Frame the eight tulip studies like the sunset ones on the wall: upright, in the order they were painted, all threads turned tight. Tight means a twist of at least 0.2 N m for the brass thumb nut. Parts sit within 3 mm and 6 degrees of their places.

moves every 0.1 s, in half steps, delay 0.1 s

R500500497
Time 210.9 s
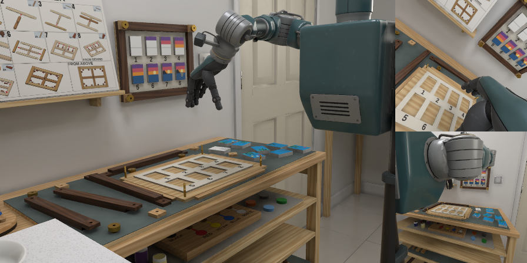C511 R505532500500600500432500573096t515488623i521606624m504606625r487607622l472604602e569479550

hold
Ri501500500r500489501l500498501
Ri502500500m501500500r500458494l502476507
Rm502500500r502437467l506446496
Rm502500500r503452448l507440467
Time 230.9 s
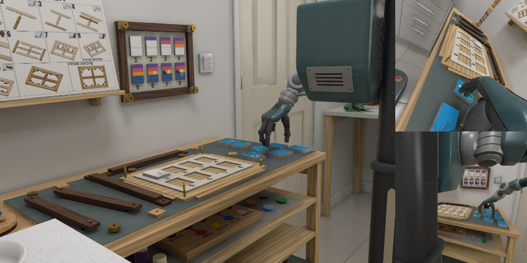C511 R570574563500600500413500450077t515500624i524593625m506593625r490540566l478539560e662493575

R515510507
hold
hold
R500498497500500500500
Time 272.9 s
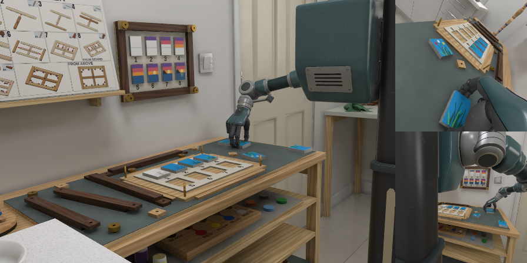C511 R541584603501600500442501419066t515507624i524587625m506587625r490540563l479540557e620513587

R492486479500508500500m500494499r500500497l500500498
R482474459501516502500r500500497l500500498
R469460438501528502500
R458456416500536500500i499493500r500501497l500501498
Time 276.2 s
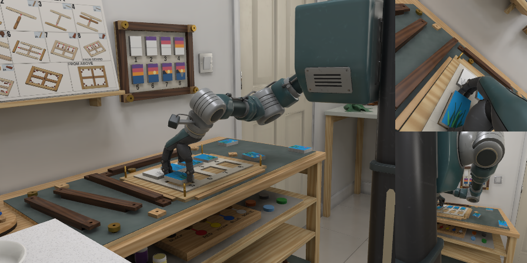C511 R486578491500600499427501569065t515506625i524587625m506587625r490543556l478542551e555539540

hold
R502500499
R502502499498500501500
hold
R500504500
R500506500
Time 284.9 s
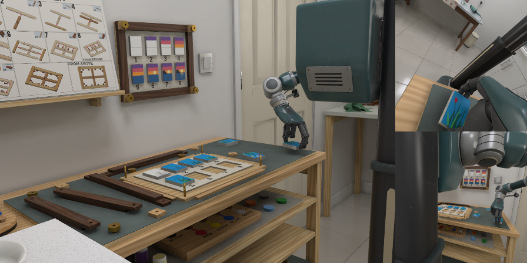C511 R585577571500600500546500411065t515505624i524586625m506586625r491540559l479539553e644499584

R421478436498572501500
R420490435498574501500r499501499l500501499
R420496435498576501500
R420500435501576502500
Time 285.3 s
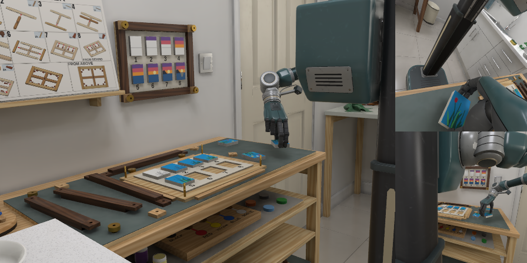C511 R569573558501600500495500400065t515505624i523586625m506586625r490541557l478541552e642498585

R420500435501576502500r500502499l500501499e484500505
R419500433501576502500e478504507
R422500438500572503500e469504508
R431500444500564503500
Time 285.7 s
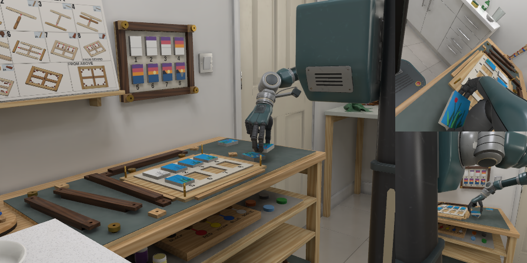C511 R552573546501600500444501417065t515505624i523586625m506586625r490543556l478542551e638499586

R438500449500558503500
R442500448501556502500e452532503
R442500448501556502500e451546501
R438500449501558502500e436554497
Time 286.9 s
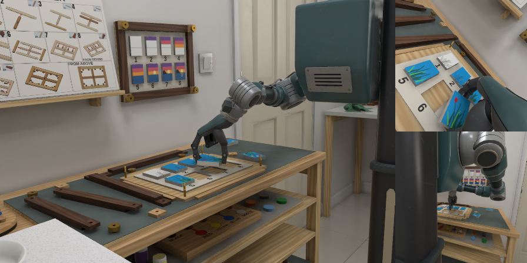C511 R507574511500600499411500546065t515505624i523586625m506586625r490543556l478542551e581533570

R457524462502542499500e440530428
R475520476503528500500
R489512488
hold
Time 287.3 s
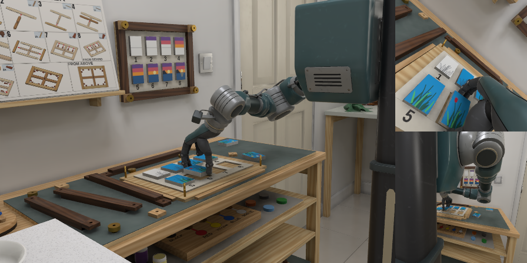C511 R499578504500600501427500568065t515505624i523586625m506586625r490543556l478542551e566539555

hold
hold
hold
R500500500499500498500
hold
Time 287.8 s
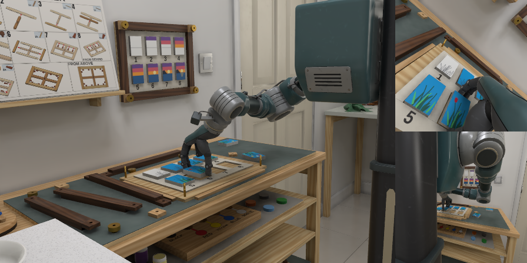C511 R499579504500600501427499568065t515505624i523586625m506586625r490543556l478542551e566539554

R500502500
R500504500
R499508498
R500508497
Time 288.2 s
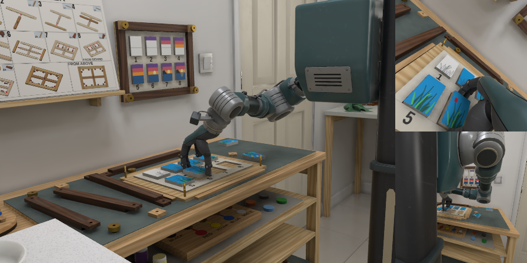C511 R498579505501600500427500568065t515505624i523586625m506586625r490543556l478542551e566539554

R502506496
hold
hold
Rt500510500i500495500m500495499
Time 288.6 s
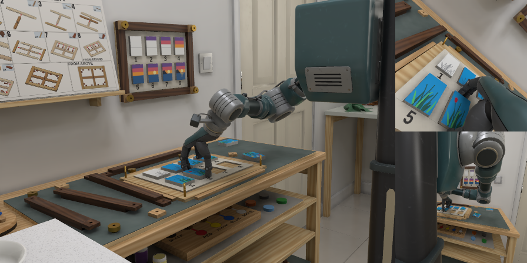C511 R498580504501600500427500568065t515505624i524586625m506586625r490543556l478542551e566540554

Rt500503500i500498500m500498500
Rt500499500i500501500m500501500
Rt500499500i500502500m500502500
Rt500499500i500502500m500502500
Rt500498500i500503500m500503500
Rt500496500i500505500m500506500r500499501l500499501
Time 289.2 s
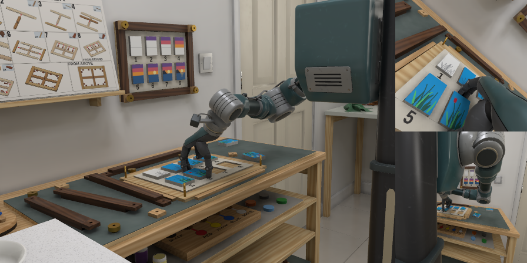C511 R498580504501600500427500568070t515503624i524588625m506588625r490543556l478542551e566540554

Rt500498500r500499502
Rm500503500r500498506l501498505
Ri500501500r500499504l501499503
Rr500498504l501499505
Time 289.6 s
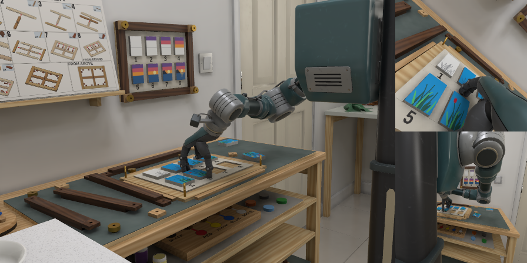C511 R498580504501600500427500568077t515500624i524592625m506593625r490541560l478540554e566540554

R499494498r500498503l500499504
R501484502500498500500r500499503l500499504
R504468512500494500500r500500502l500500502
R510458527500488500500
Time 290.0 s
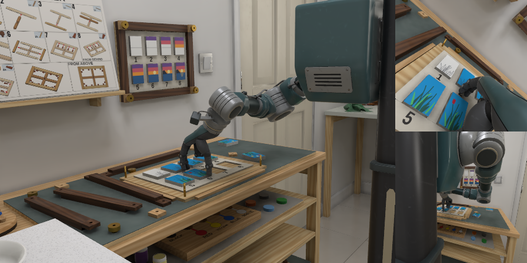C511 R498578505501600500426500568077t515500624i524593625m506593625r490539564l478539559e566540554

R516460553500480500500r500501501
R522472578500470500500r500501501e565458581
R528486599500462500500e593452593
R532494608500458500500r500500501e615450589
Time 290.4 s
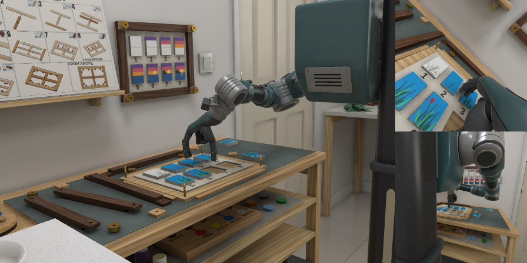C511 R502571518501600500416500554077t515500624i524593625m506593625r490540565l478539559e574533565

R534498611500456500500e626450576
R533498612500456500500e622446562
R533500612500456500500e616444546
R531498614500454500500
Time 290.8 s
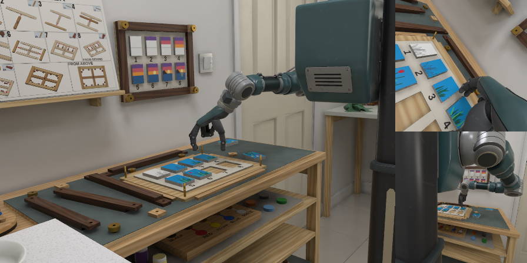C511 R509571542501600500403501525077t515500624i524593625m506593625r490540566l478539559e598523582

R531500614500454500500
R531500614498456501500
R533498612498456501500
R533498612500454500500
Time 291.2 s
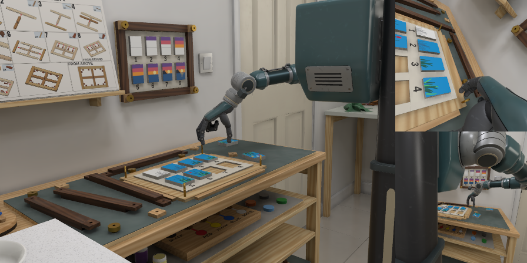C511 R516571566501600500400501493077t515500624i524593625m506593625r490540566l478539559e617512587

R532498611502454499500
R530498612500454500500
R532500611500454500500
R532502608500454500500
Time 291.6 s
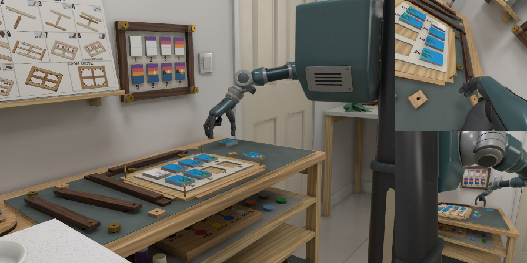C511 R523571591501600500408501462077t515500624i524593625m506593625r490540566l478539559e622508588

R529510598501458502500
R526520585501464502500
R518524561502472499500
R511520539502482499500
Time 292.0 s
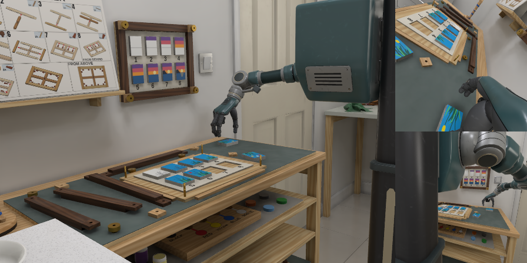C511 R528574611500600500422500438077t515500624i524593625m506593625r490540566l478539559e614511587

R507510517
R505502504502498499500
hold
hold
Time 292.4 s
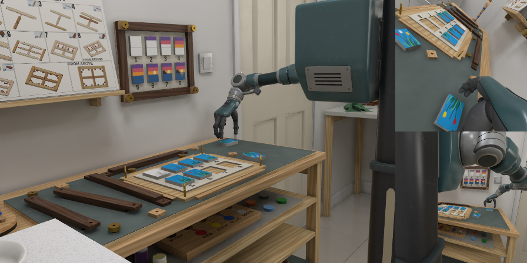C511 R529576615501600500426501433077t515500624i524593625m506593625r490540566l478539559e609513587

R498506497
R498512497
R499518496
R500520497501498502500
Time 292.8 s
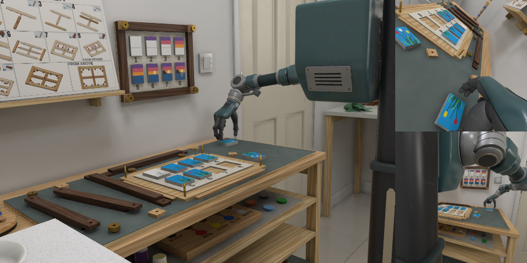C511 R529578615501600500426501433077t515500624i524593625m506593625r490540566l478539559e608513586

R500522497
R500522497
R500516497
R500508497e493498500
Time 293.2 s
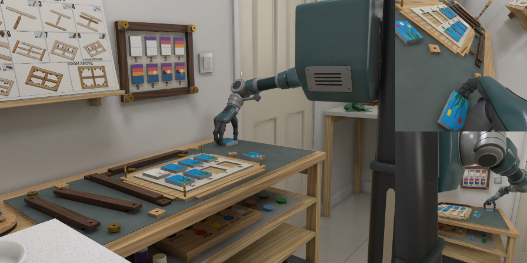C511 R529583615500600500426501432077t515500624i524593625m506593625r490540566l478539559e607515586

hold
hold
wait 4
R502498496
hold
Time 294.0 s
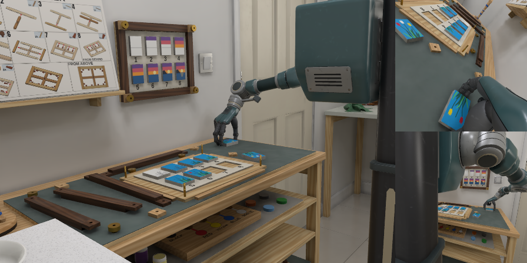C511 R529584615500600501426501432077t515500624i524593625m506593625r490540566l478539559e606515586

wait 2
Rt500506500i500495500m500495500
hold
Rt500505500i500495500m500495500
Rt500505500i500495500m500495500
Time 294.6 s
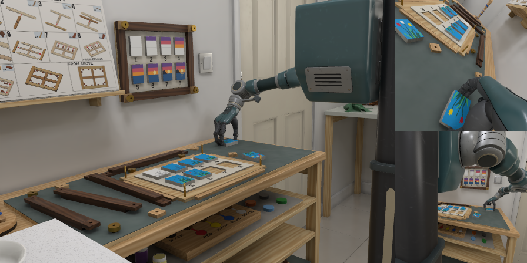C511 R529584615500600501426501432069t515505624i524589625m506589625r490540566l478539559e607515586

Rt500501500i500501500m500495500
Rt500504500i500499500m500499500
Rt500510500i500497500m500498499r500501498l501500498
Rt500514500i499494500m500496499r500500497
R499494488500498500500m500495499r500500497l501500497
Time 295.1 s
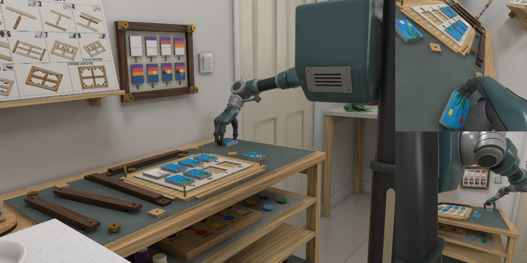C511 R529584615500600500426501432066t515506624i524588625m506588625r490541565l479539558e607515586

R497488475500490500500i500493500m500493500r500500497
R492474456500480500500t501512500i500493500r500500497l500500498
R487458432500468500500r500500497l500500498
R484454407500458500500
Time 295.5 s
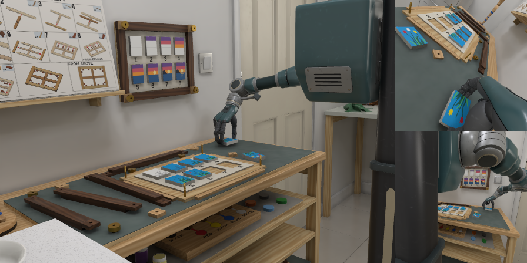C511 R528580609500600500433501425065t515507624i524587625m506587626r490540561l479539555e608514586

R480462391500450500500r500500497l500501498
R478478382500446500500e470494500
R477490381500444500500r500501498l500501498
R480496381500444500500
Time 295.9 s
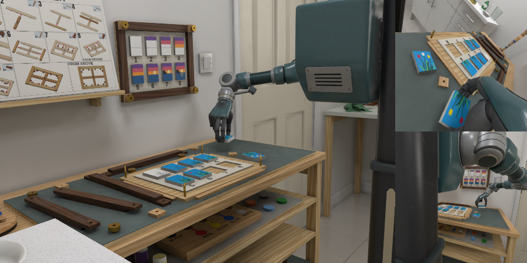C511 R524574586500600501465501406065t515507625i524587625m506587626r490540558l479540553e606512587

R481500383499444498500
R479500384499444498500r499501499l500501499
R478498382500444500500e435502483
R478498382500444500500
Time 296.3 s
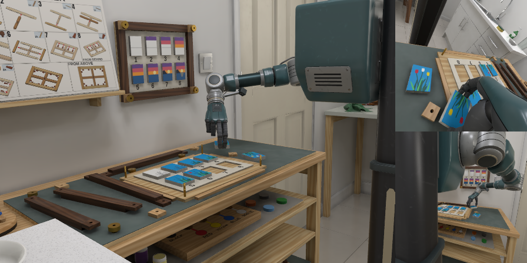C511 R520574562500600501505501400065t515507625i524587625m506587626r490541557l478541552e596514584

R478498382500444500500r500501499
R478500382500444500500
R481500383500446500500
R481504390500448500500e417506452
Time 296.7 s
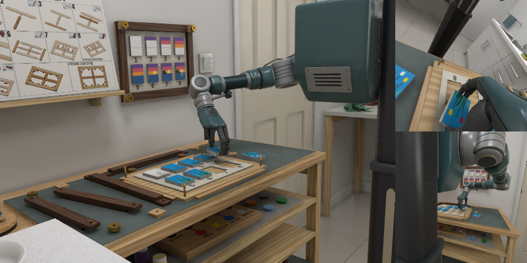C511 R515574538499600501545501411065t515507625i524587625m506587626r490542556l478542551e580515578

R481514400500454500500e422506448
R485522419500462500500
R490524443500474500500
R496516468500486500500
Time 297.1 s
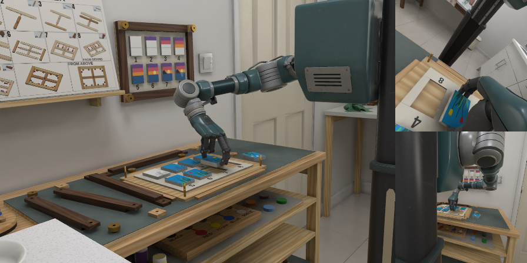C511 R511577519499600500570501429065t515507625i524587625m506587626r490542556l478542551e565517568

hold
hold
hold
R500500497
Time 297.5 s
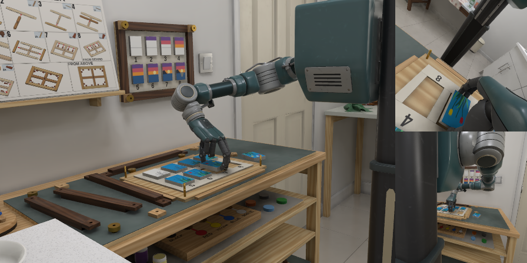C511 R511578517499600500573501432065t515507625i524587625m506587626r490542556l478542551e562518565

hold
R500502497
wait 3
R499500498498498501500
R498502501
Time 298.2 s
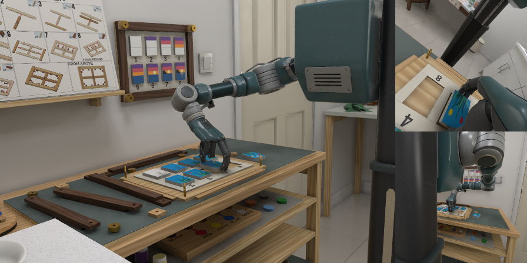C511 R511579517499600500573501431065t515507625i524587625m506587626r490542556l478542551e562519565

hold
R500502500498500501500
R499506498
R500508497
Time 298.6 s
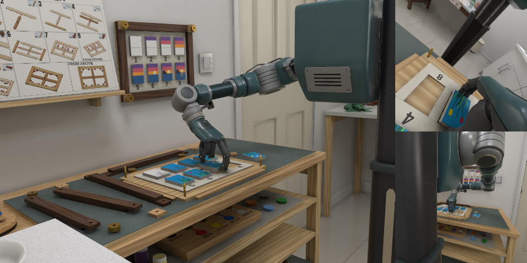C511 R511579517498600499573500432065t515507625i524587625m506587626r490542556l478542551e562519565

R500506497
R500504497
hold
hold
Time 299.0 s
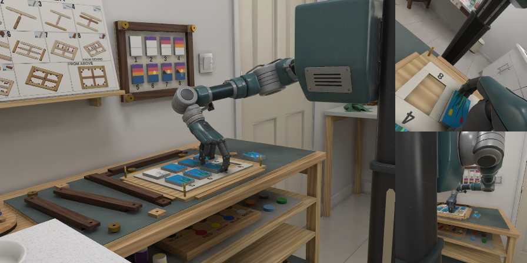C511 R511580517498600498573500432065t515507625i524587625m506587625r490542556l478542551e562520565

Rt501506500i500497500m500497500
Rt500501500i500501500m500500501
Rt500499500m500501500
Rt500499500i500502500m500502500
Rt500498500i500502500m500503500
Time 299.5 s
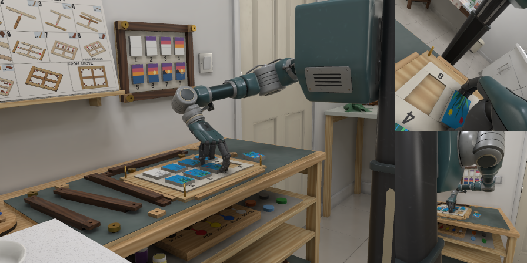C511 R511580517498600498573500432068t515505624i524588625m506588626r490542556l478542551e562520565

Rt500497500i500503500m500503500
Rt500496500i500504500m500506500
hold
Ri500501500m500505500
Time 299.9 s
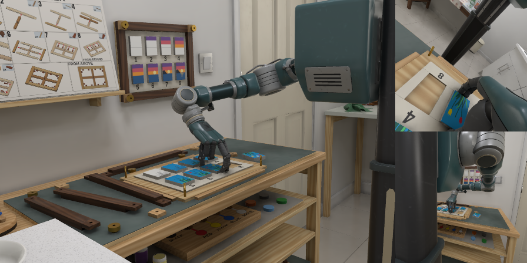C511 R511581517498600498573500432074t515502625i524592625m507590625r490542556l478542551e562520565

hold
R500498497
R500492497502500499500m500502501
R505482504m500501501r500500501
